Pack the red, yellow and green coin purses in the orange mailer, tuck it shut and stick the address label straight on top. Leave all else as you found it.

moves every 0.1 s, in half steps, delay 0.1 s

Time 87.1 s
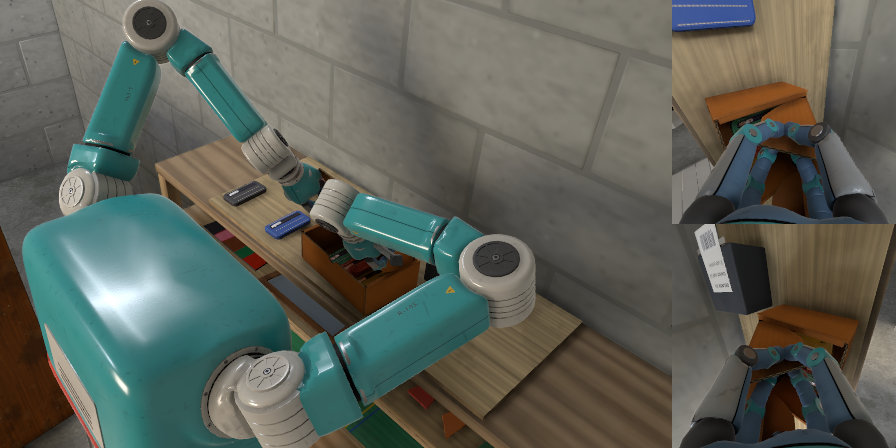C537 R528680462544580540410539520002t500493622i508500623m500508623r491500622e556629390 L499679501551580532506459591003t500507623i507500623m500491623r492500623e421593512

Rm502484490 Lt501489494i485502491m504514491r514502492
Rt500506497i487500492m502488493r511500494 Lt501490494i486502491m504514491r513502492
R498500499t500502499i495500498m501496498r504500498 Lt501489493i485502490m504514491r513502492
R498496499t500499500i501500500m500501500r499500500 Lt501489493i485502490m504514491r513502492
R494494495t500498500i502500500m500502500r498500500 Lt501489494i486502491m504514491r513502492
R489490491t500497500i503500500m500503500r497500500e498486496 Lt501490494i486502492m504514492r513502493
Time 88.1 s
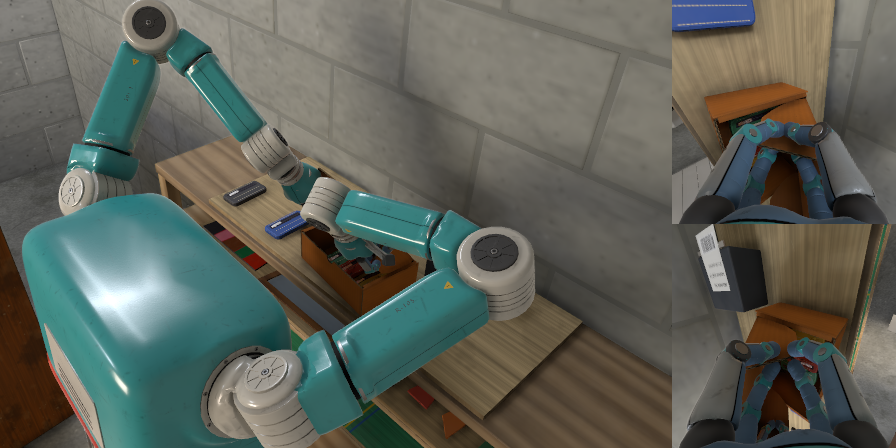C537 R523676457544581539410539520024t500481622i519500623m500519623r481500623e554625389 L499679501551580532506459591003t500507622i507500623m500491623r491500622e420593512

R510474446490502510500i503500500r497500500 Lt501490494i486502491m505514492r513503493
R535470438483502517500 Lt501490494i486503491m505514491r513503493
R553458453480502522500 Lt501490494i486503491m505514491r513503493
R559448475480502522500 Lt501490494i486503491m505514491r513503493
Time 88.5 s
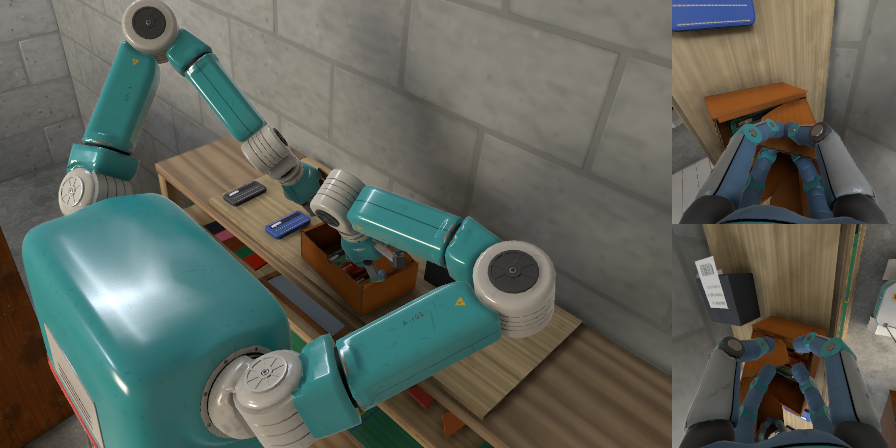C537 R529669445534589530406530517029t500478623i522500623m500521623r478500623e558623375 L499679501551580532506459591003t500507622i507500623m500491623r491500622e420593512

R538462492487500516500 Lt501489494i486503491m505514491r513503493
R513484497495500506500 Lt501490494i486503492m505514492r513503493
Lt501490494i486503492m505514492r513503493
Lt502490494i486503491m505514492r512503493
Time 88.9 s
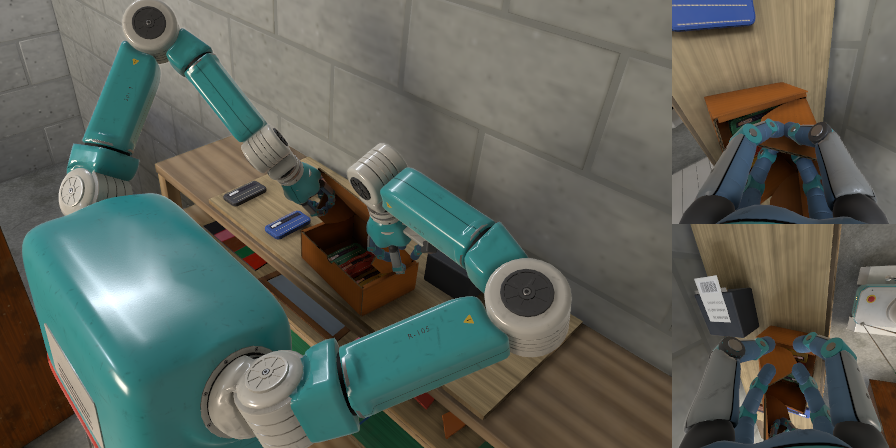C537 R533665444527593524404524516029t500478623i522500623m500521623r478500623e559623371 L499679501551580532506459591003t500507622i507500623m500491623r491500622e420593512

R500498500 Lt502490494i486503491m505514491r512503493
Lt502490494i486503491m505514491r512503493
R512480510496500505500t500491500i509500500m500509500r492500500 Lt502490494i486503491m505514491r512503493
R537446527487502513500t500483500i517500500m500518500r483500500 Lt502490494i486503491m505514491r512503493
R546426545482502519500t500476500i524500500m500524500r476500500 Lt502490494i486503492m505514492r512503494
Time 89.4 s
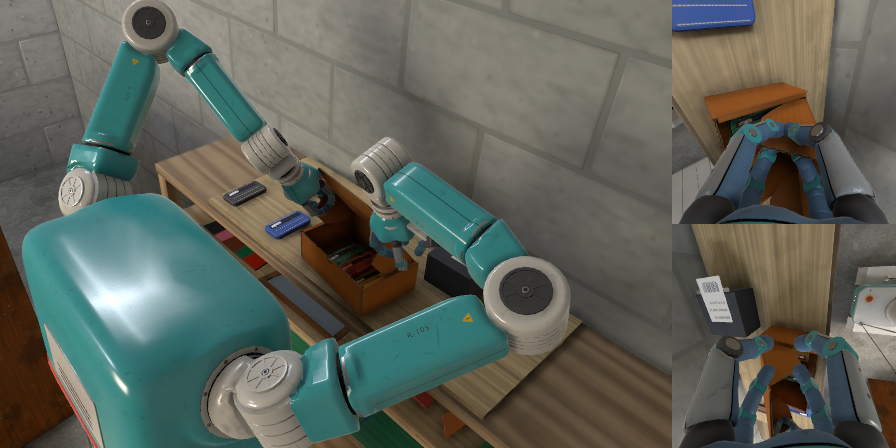C537 R536662445525594522404522515038t500474623i526500623m500525623r474500623e559622372 L499679501551580532506459591003t500507622i507500623m500491622r491500622e420593512

R537426559481502521500t500474500i527500500m500527500r473500500 Lt502490494i486503491m505514492r512503494
R512444568485502516500t500481500i521500500m500521500r479500500 Lt502490494i486503491m505514492r512503494
R480468579492502509500 Lt502490494i486503491m505514491r512503493
R455490584497502503500 Lt502490494i486503491m506514491r512503493
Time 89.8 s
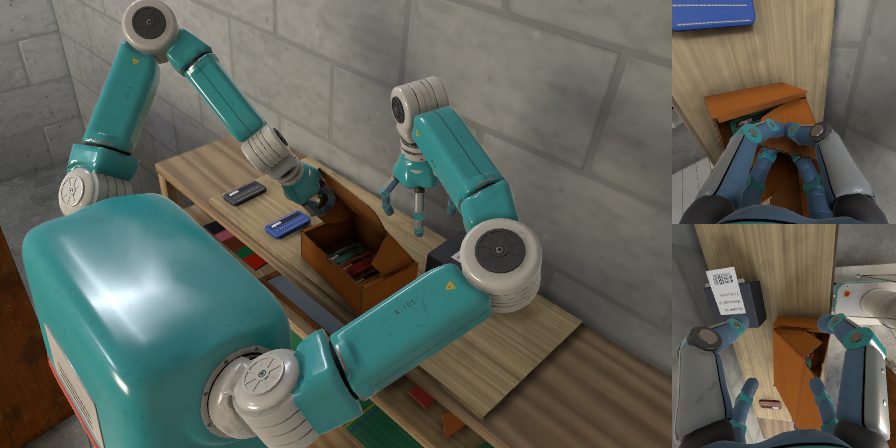C537 R540649461511599509402510515097t500444623i555500624m500555624r445500623e551618389 L499679501551580532506459591003t500507622i507500623m500491623r491500622e420593512

R441504586 Lt502490494i486503491m506514491r512503493
R435508584500500500500 Lt502490494i486503491m505514492r512503494
R435510581 Lt502490494i486503491m505514492r512503494
R445508568 Lt502490494i486503492m505514492r512503494
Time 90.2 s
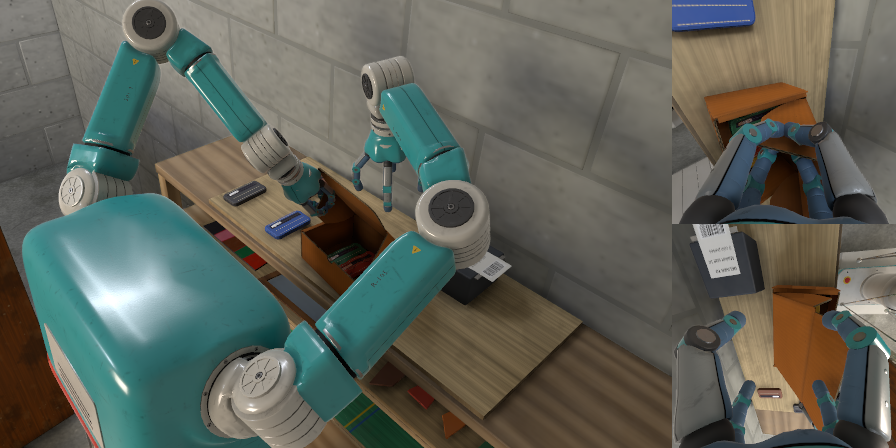C537 R526650479511599508402509515100t500444623i557500623m500557624r443500623e538617408 L499679501551580532506459591003t500507622i507500623m500491623r491500622e420593512

R460506550 Lt502490495i486503492m505514492r512503494
R475502528 Lt502490495i486503492m505514492r512503494
R488500511 Lt502490494i486503491m505514492r512503494
Lt502490494i486503491m505514492r512503494
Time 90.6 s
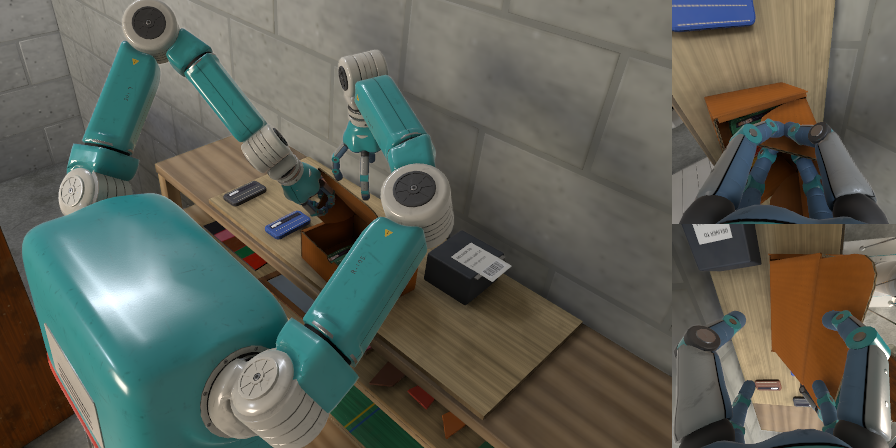C537 R520652487511599508402510515100t500443623i557500623m500557624r443500623e531618415 L499679501551580532506459591003t500507622i507500623m500491623r491500623e420593512

Lt502490494i486503491m505514492r512503494
Lt502490494i486503492m505514492r512503494
R500498497 Lt501495497i493502496m503507496r506502497
R497500495500502500500 L498500499t500500501i499500500m500501500r501500500
R492500494 L498498499t500501500i501500500m500499500r499500500
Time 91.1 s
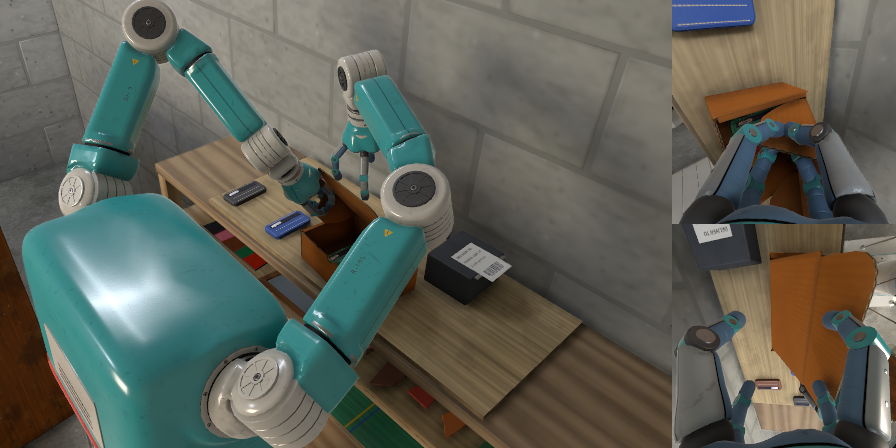C537 R520652486511599508402510516100t500443623i557500623m500557624r443500623e532618414 L499678501551580532506460591005t500508623i508500623m500490623r490500623e420593512

R491502492500502500500 Lt500502500i502500500m500497500r497500500
R491502492 L494498498t500504499i504500499m500496499r496500499
R491502492500502500500 L489494494t500509500i510500500m500491500r492500500
R492502494m500501499 L483488489t500512500i515500500m500488500r490500500
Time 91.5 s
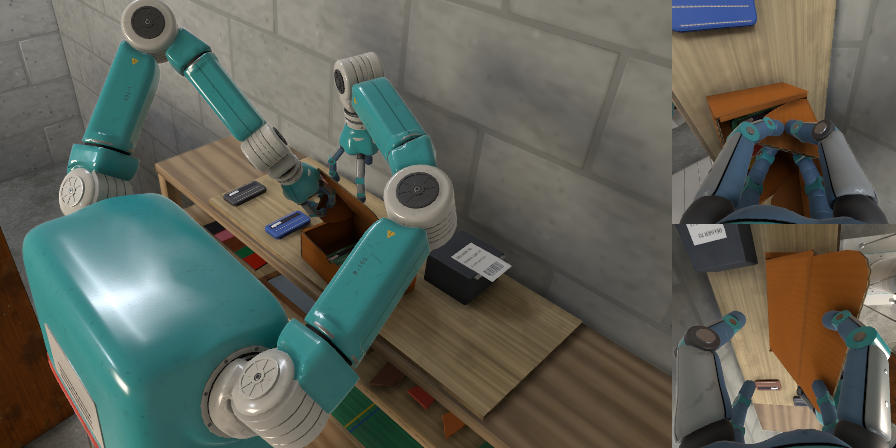C537 R519652485511599508402509517099t500443623i557500623m500556624r443500623e532618414 L498678501551580531507460591011t500512623i510500623m500487623r487500623e420593512

L474482481i515500500m500492501
L468478479t500504500i510500500r494500500e472500509
L466478478i502500500m500499500r498500500e472504513
Rm500502500 L471482482i498500500
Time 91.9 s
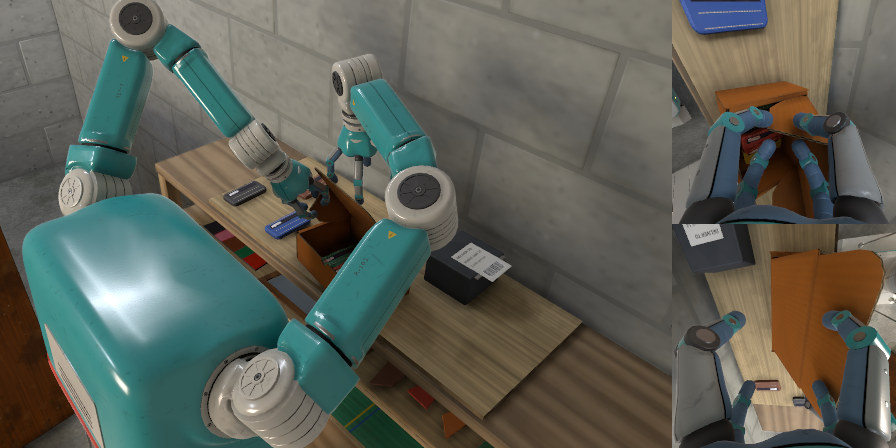C537 R518653485511599508402509517099t500443623i557500623m500556623r443500623e533618414 L492674497551581531507461592030t500522623i525500623m500478623r478500623e414592514

L480486486
L489490491
L495494496
hold
